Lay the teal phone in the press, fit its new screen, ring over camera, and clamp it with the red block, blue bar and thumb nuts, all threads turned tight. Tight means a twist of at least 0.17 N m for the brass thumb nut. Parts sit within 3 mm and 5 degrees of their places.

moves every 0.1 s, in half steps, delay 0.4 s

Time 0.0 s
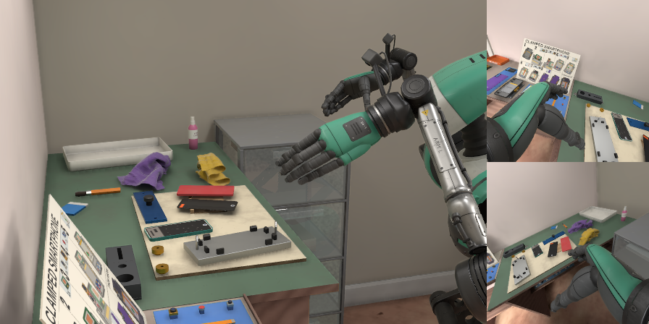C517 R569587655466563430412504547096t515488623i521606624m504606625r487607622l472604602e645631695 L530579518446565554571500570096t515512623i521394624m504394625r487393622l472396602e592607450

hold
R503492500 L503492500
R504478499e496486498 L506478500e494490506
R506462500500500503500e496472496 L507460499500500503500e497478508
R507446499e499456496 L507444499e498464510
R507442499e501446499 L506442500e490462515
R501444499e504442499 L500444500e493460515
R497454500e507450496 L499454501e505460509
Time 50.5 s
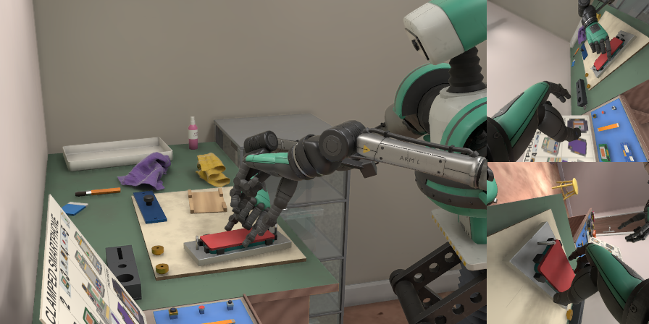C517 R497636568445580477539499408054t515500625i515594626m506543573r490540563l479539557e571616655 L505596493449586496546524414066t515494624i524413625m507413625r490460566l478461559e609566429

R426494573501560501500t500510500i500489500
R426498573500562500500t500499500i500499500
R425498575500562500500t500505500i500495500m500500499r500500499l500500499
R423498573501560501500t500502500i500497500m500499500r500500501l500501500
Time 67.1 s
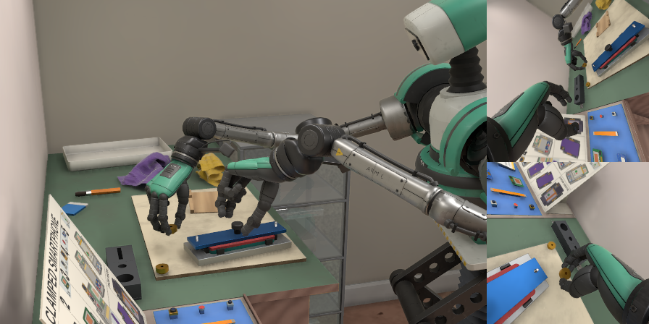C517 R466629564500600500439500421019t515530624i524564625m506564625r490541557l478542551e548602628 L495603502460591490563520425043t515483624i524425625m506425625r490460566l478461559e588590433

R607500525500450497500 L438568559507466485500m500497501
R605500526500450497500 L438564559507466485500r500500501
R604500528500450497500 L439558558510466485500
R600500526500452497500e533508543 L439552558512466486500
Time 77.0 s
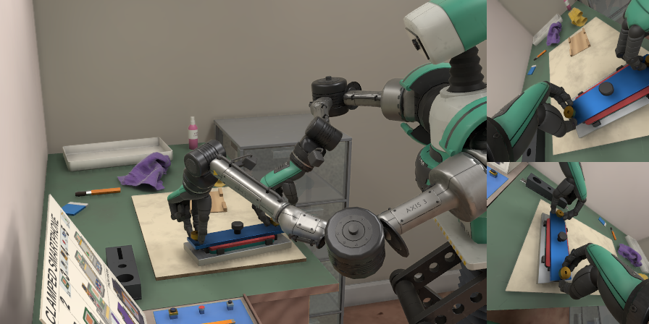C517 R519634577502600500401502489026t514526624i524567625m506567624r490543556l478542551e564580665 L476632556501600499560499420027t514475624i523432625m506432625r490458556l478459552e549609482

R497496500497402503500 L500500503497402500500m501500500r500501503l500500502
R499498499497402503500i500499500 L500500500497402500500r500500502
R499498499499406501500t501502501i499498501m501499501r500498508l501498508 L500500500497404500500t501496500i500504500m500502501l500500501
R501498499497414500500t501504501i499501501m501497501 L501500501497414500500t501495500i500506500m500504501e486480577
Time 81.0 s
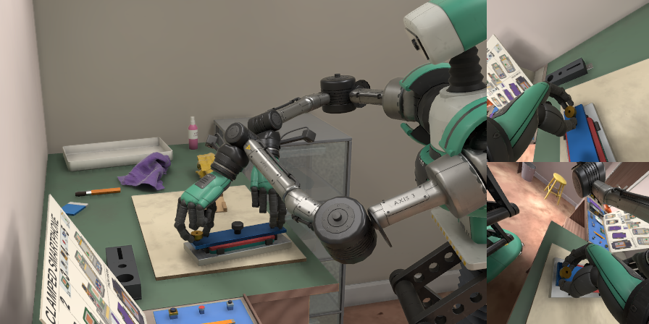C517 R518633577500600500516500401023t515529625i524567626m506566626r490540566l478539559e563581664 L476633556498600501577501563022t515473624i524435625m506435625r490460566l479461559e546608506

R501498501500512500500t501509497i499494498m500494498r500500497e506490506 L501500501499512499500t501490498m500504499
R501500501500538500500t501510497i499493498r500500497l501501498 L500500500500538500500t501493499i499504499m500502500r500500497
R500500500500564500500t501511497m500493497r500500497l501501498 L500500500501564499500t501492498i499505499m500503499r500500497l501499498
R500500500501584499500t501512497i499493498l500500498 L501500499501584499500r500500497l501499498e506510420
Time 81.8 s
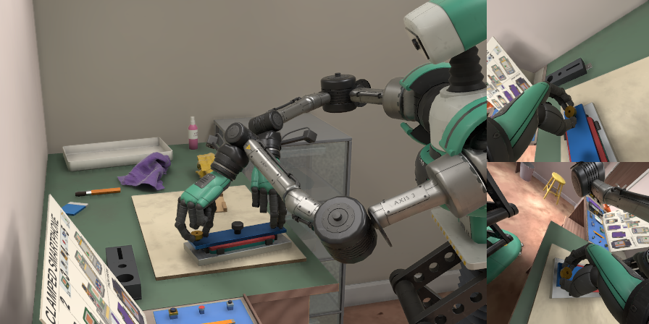C517 R519633577500600500497500400019t515531624i524565626m507565625r490540561l479540555e566579667 L476633556499600500588501548020t515471624i524436625m506436625r490460562l479460556e546609501

R499498501500600500500 L501500501501600499500i499508498l500499498
R499498501500606500500 L501500501501606499500t501489497m500506498r499499499
R497500503503612500500t502512496m499493498r500501499e436506442 L500500500503610497500r499499499
R497498500503616500500 L500500500503614497500
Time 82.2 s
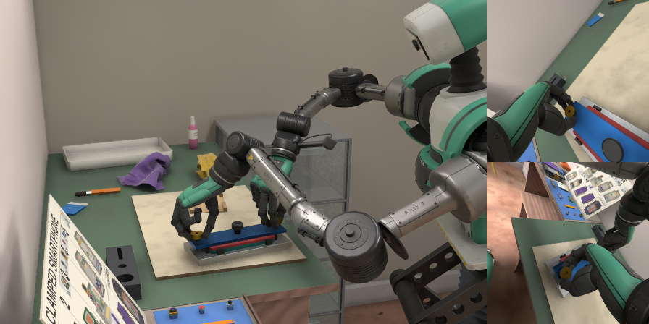C517 R519633577501600501438501422019t515531624i524565625m507565625r490541559l479540553e571577671 L476633556500600499599500485019t515470624i524436625m506436624r491460559l479460553e548610486

R497498500503616500500 L501502501501616499500
R499498501503610500500t500508498i499497499m500497499e434506408 L501500501501610499500t501493498i499504499m500503499
R500498503503594500500t500502500i500501500m501500500e448480420 L501500501501594499500t500499500i500501500m500501500
R500498503503558500500t500501500i500502500m500502500e470472448 L503500500501558499500t500501500i500499500m500499500
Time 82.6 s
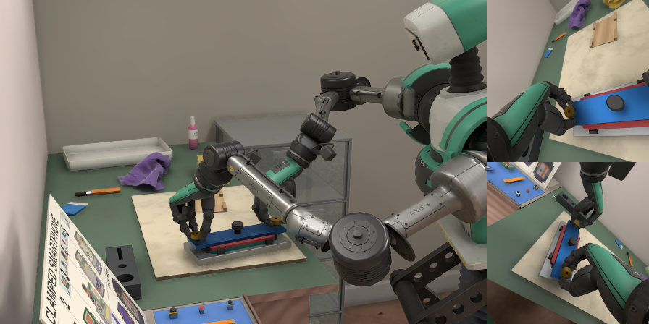C517 R519633577501600500400501493019t516530624i524565625m506564625r490542557l478541551e559579661 L476632555500600499556499417019t515470624i524436625m506436625r490459557l479459551e547606483

R500498503503502500500t500500499i500503500m500503500 L503500500500502500500t500501500i500498500m500498500
R500500500500450500500t500500499i500503500m500503500 L503500500499448501500t500501500i500497500m500497500
R500500500499410499500t500500499i500503500m500503500e545482573 L503500500499410501500t501502500i500497500m500497500
R501498499499390499500t500499500m500503500 L503498500499390501500i500497500m500497500
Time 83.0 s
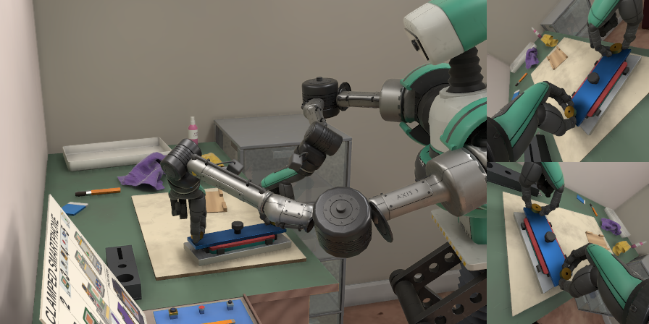C517 R519633577501600499416501554020t516528624i523564625m506563625r490542557l478541551e550579648 L476633556501600500495500400020t514471624i524436626m506436625r490459557l478459551e542599493

R503498500499382499500m500502500 L501498501500384503500
R503498500499384499500e573494579 L500498503500386503500
R500498500497390500500r500500503l501498502 L500498503501392501500t500501500i500499500r500502503l500501502
R499496499496396498500t499500500r500499504l500498505 L500498500501396501500r500501506l500502505
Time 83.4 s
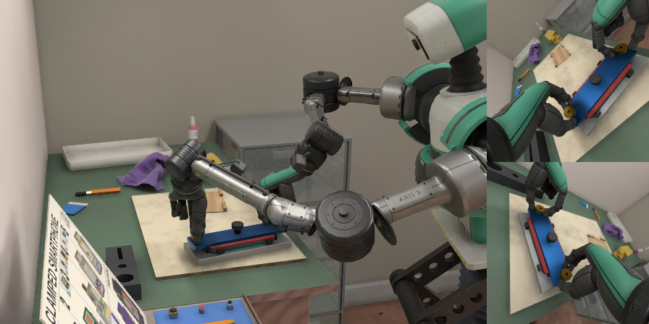C517 R518633577501600500403501525027t516526624i524568625m506567625r490542557l478541551e556574657 L476633555501600499528499404026t514474624i524433626m506433625r490459557l478459551e546605484

R500498500496402498500l500498505 L500500500500402500500m500500501l500501504
R499496501494406500500r500497504l500500503 L500500500500408500500r500500503
R497498500496408501500r500498504l501500502 L500500500499410499500r500500502l500500502
R497498497496408501500t500499500 L500500500497408500500r500500502e481490570
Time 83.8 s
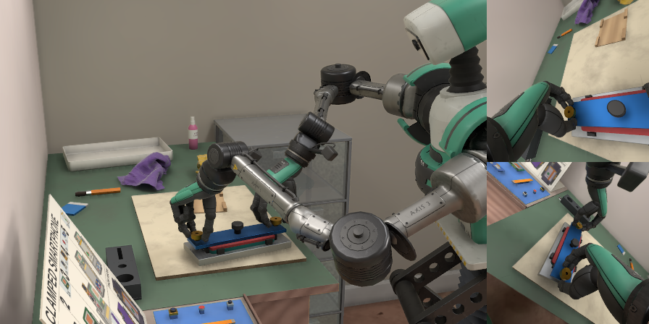C517 R518633577501600502413502450028t516525624i524569625m506569625r490542558l479540552e568573669 L476632556500600500587500451028t515475624i524431626m506431625r490460559l478459553e549609481

R499498499496410501500t500502500i500499500m500498500r500501503l500500503 L500500500497408500500t500498500i500503500m500503500r500500503l501501503
R500498500497416500500t500505500i500496500m500495500 L500500500497414500500t500495500i500506500m500506500
R500498500497430500500l500500502 L501500501499428499500
R500498497499476499500t500504500i500496500m500495500 L501498501499476499500t500496500i499506500m500505500
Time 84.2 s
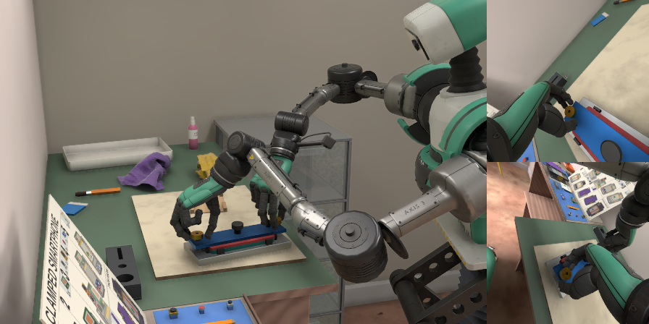C517 R519633577501600502455502411028t515525624i524569625m506569625r490540563l478539557e570574670 L476633556499600501600501505029t515475624i524431626m506431626r490460563l478460556e548610489

R499500499500530500500t500499500i500496500m499500500 L503500500499530499500t502497499i499502499m500502499
R500500500501570501500t499503499i500499500m500499500 L501500499499570499500t503491497i499504498m500505497r500499498l500499498e506508434
R500498500501586501500t500509498i500498500m500497499r500500499l500500499 L503500500500586497500t502486496i499506498m500506497r500500497l501500497
R500498500500592500500t501514497i499496499m500494498r500500497l501500497 L501500501501592499500t500489497m500505498r500500497l501500497
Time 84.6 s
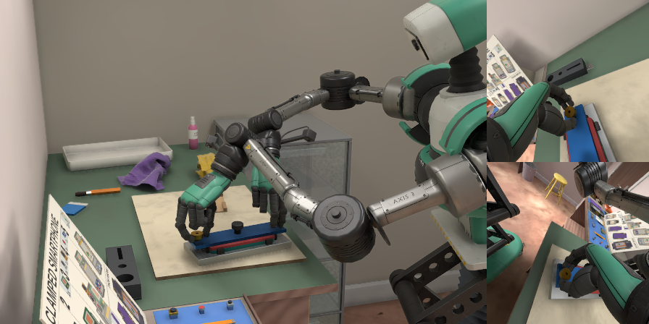C517 R519633577500600501511501401023t515528624i524566625m506565625r490540566l478539559e564578665 L476633556498600500580501559022t514472624i524435626m506435626r490460566l479461559e545607503

R501500499500592500500t502515496i499495498m500494497e517496512 L501498501501594499500t499489497i499507498r500500497l501499498
R501500499500594500500i499495498r500500497l501501497 L501498501501594499500m500506498r500500497l500500498
R501498499500598500500t503515496i499493498m500493498r500500497l501500497 L501500501501598499500i499507498r500500497l500500498
R500498497500602500500l500500498 L503500500501602499500t501489497m500507497r500500497l500500498
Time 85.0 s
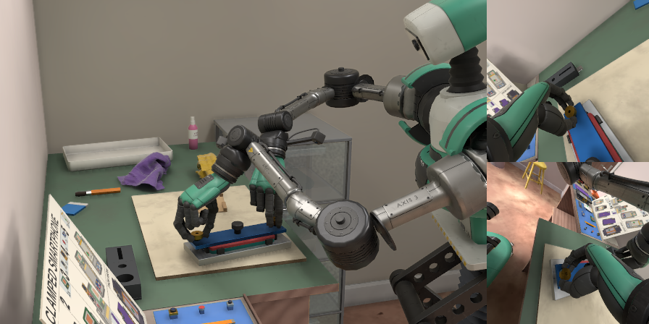C517 R518633577500600502467502405020t515528624i524564626m506564625r490541565l478539559e569575670 L476633556500600500598500519019t516470624i524435625m506437625r490460564l479461557e547609490

R499498499503608500500r500500497l500500498e444504453 L501498499501606499500
R499498499503614500500 L501500499501612499500r500499497l500499498
R500498500503616500500i499494498r500501497l500501498 L501500499501616499500
R500498500503616500500t503514496i499495498r500500498e427510404 L501500501501616499500t501490497i499506498m500506498
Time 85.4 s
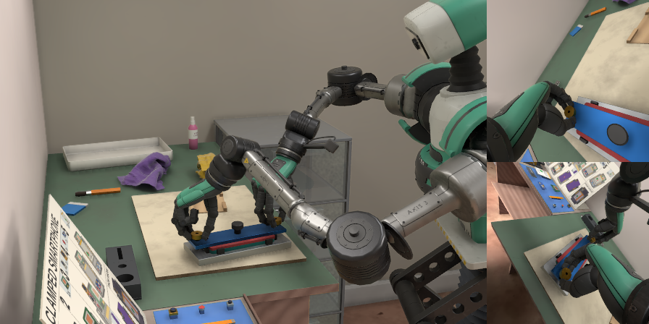C517 R518633577501600501421501439019t514530624i524563625m506563625r490540562l479540556e570576670 L476633556500600499592500462019t514470624i524436625m506436625r490460561l479461555e549608482

R500498500504604502500t501507499i499498500m500497499r500500499e438502409 L501500501501604499500t500495499i500503499m500503499r500500501
R501498499506586500500t500500499i500501500m500501500r500500502l500499501e452480421 L503498500501584499500t499500500i500499500m500499500l500501501
R500498500503536500500t500499500i500501500r500500502e478460460 L503498500500536500500t500501500i500498500m500498500
R500498500501480499500t501499500i500502500m500502500 L503498500500480500500t500501500i500498500m500498500l500500501
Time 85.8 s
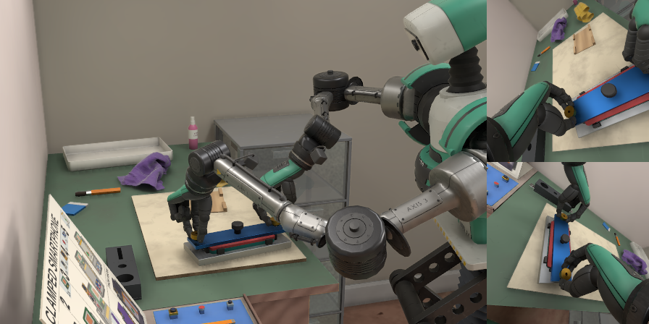C517 R518633577501600499402502521019t515529624i524563625m506563625r491541558l479540553e554578654 L476633556500600499530499405019t515470624i524436625m506436625r490459557l478460552e545603486

R501500501500430497500t501499500i500503500m500502500e531474553 L501500499499430501500t500501500i500497500m500497500
R503500500500402497500t501497500i500504500m500504500 L501500499499400501500t501502500i500497500m500497500
R503498500499388499500m500504500 L503500500500388503500
R501498501497384500500i500502500l500500501 L501498501501384501500t500501500i500498500m500499500
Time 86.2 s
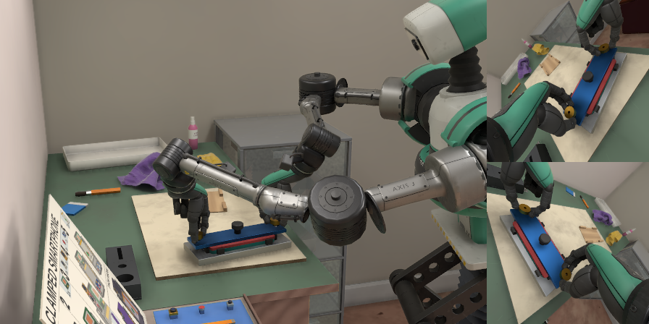C517 R518633576500600499420500560022t513526624i524564625m506564625r491541559l479539554e549573646 L476633556501600499488499401022t514473624i524435625m506435625r490459558l478460553e542598493

R501500501497388500500t501500500r500500502l500500502 L501498501501388501500t500501500m500499500r500501503l501501502
R501500501499394501500i500501500r499500504 L500498503501394501500r500502503l501501504
R500500500497400500500t500501500l500500502 L501500501500400500500r500502503
R499500501497404500500r500501503e524496519 L500498500500404500500t501500500r500500502l500500503e489500541
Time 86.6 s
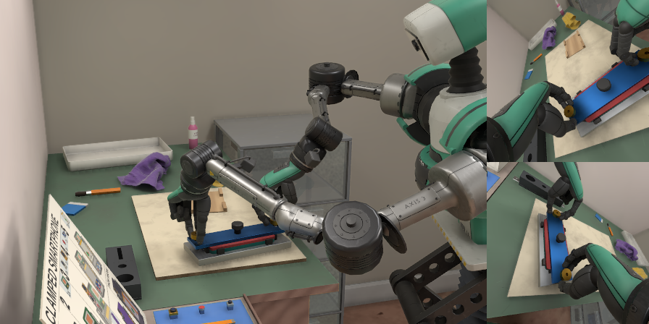C517 R518633576502600500400502496029t514524625i524568625m506568626r491540560l478539554e561572663 L476633555500600499553499415027t514475624i524432625m506432625r490459559l478460553e548606480

R499500501497408500500r500500502l501500502 L500500500499408501500r500500502
R499498501497410500500r500500502 L499498501499408501500l500500502
R499500499497410500500l500500502e479528484 L500500500499408499500r500500502
R499498499497412500500t500505500i500496501m500495500r500500501l500500502 L500500500499410499500t500497500i500504500m500504500r500499503
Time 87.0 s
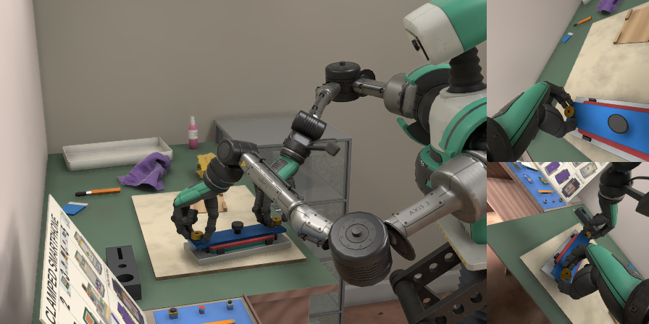C517 R519633576501600502428502430030t515524625i524569625m506569626r490540563l478539556e570572670 L476633556500600500596500472029t514475624i524431625m506431625r490461562l479461557e548608483

R500500500499418499500t500506500m500494500 L500500500499418499500t500496500m500505500l500500501
R500498500500434500500i500495500m500494500 L501500501497434500500i500504500
R501500499499464501500t500502499i500498499m500499499 L503498500497464500500t500499500i500504500m500505500
Rt500507498i499496498m500498498r500500499l500500499 L503500500499488499500t500501500i500502500m500501500
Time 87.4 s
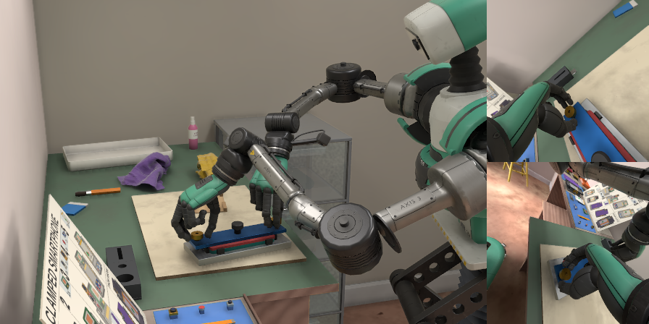C517 R518633577500600501483501401029t515524625i524569625m506569626r490541565l479539558e566576668 L476632556499600501594501535029t515475624i524431625m506431625r490461564l479461559e545607497

Rt500513496i499495498m500496497r500500497l501500497 Lt501496499m500502499r500500499l501500499
Rm500495498 Lt501491498i499503499m499504498r500500497l501500497
Rt500510497i499497499m500497499r500500497l501501497 L503500500499502499500t501489497i499504498m499506497
R501498499500522500500t500509498r500500497l501500498 L501500499500522500500t501492498m500505498r500500497l501500497e498500474
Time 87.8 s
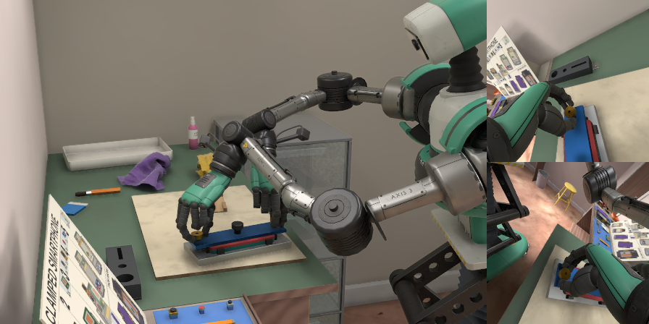C517 R518633577500600500520500402022t515527625i524565625m506564625r490541566l479539559e562578664 L476633556498600500575501567022t514473624i524436625m507436626r490460566l478461560e545606506

R501498499501548499500l500500498 L501498499500548500500i499505499r500500497l501500497
R501498499501572499500r500500497l500500498 L501498499500572500500r500500497
R500498500500584500500 L501498499501586499500r500500497l500500498
R500498500500590500500t502510498r500501497l500501498 L500498500501590499500t500491498i499506498m500506498r500500497l500500498
